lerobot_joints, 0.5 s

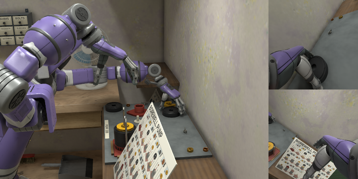R joints 35 121 50 115 117 -88 46, 378 -243 393, 0 0 -100, 100 0 0, 96, tips 15 -12 123, 21 106 124, 4 106 125, -13 107 122. L joints 111 47 -72 53 99 -60 -37, 680 334 33, 0 0 -100, -81 59 0, 96, tips 15 12 123, 24 -106 124, 7 -107 125, -10 -40 66. Torso joints 305. Base. Camera 344 -1233 707, 9 94 -33, 99 -10 -3
{"right_j1.pos": 35.3, "right_j2.pos": 121.4, "right_j3.pos": 50.4, "right_j4.pos": 114.6, "right_j5.pos": 116.7, "right_j6.pos": -88.2, "right_j7.pos": 46.1, "right_grip.pos": 100, "right_thumb_x.pos": 14.9, "right_thumb_y.pos": -12.0, "right_thumb_z.pos": 123.1, "right_index_x.pos": 21.1, "right_index_y.pos": 105.6, "right_index_z.pos": 124.2, "right_middle_x.pos": 3.9, "right_middle_y.pos": 106.3, "right_middle_z.pos": 125.3, "right_ring_x.pos": -12.5, "right_ring_y.pos": 106.7, "right_ring_z.pos": 121.6, "left_j1.pos": 111.3, "left_j2.pos": 47.2, "left_j3.pos": -72.2, "left_j4.pos": 53.5, "left_j5.pos": 99.3, "left_j6.pos": -60.3, "left_j7.pos": -36.6, "left_grip.pos": 100, "left_thumb_x.pos": 15.2, "left_thumb_y.pos": 11.9, "left_thumb_z.pos": 123.1, "left_index_x.pos": 23.9, "left_index_y.pos": -106.1, "left_index_z.pos": 124.0, "left_middle_x.pos": 6.8, "left_middle_y.pos": -106.6, "left_middle_z.pos": 125.4, "left_ring_x.pos": -10.4, "left_ring_y.pos": -40.3, "left_ring_z.pos": 66.4, "t1.pos": 305.3, "forward.pos": 0.0, "left.pos": 0.0, "turn_left.pos": 0.0}

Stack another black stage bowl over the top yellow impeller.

{"right_j1.pos": 35.3, "right_j2.pos": 121.4, "right_j3.pos": 50.4, "right_j4.pos": 114.6, "right_j5.pos": 116.7, "right_j6.pos": -88.2, "right_j7.pos": 46.1, "right_grip.pos": 100, "right_thumb_x.pos": 14.9, "right_thumb_y.pos": -12.0, "right_thumb_z.pos": 123.1, "right_index_x.pos": 21.1, "right_index_y.pos": 105.6, "right_index_z.pos": 124.3, "right_middle_x.pos": 3.9, "right_middle_y.pos": 106.3, "right_middle_z.pos": 125.3, "right_ring_x.pos": -12.6, "right_ring_y.pos": 106.7, "right_ring_z.pos": 121.6, "left_j1.pos": 111.3, "left_j2.pos": 47.2, "left_j3.pos": -72.2, "left_j4.pos": 53.4, "left_j5.pos": 99.3, "left_j6.pos": -60.3, "left_j7.pos": -36.7, "left_grip.pos": 79, "left_thumb_x.pos": 15.3, "left_thumb_y.pos": 2.7, "left_thumb_z.pos": 124.3, "left_index_x.pos": 23.8, "left_index_y.pos": -96.6, "left_index_z.pos": 125.3, "left_middle_x.pos": 6.3, "left_middle_y.pos": -99.0, "left_middle_z.pos": 125.4, "left_ring_x.pos": -10.4, "left_ring_y.pos": -40.3, "left_ring_z.pos": 66.5, "t1.pos": 305.3, "forward.pos": 0.1, "left.pos": 0.1, "turn_left.pos": 0.0}
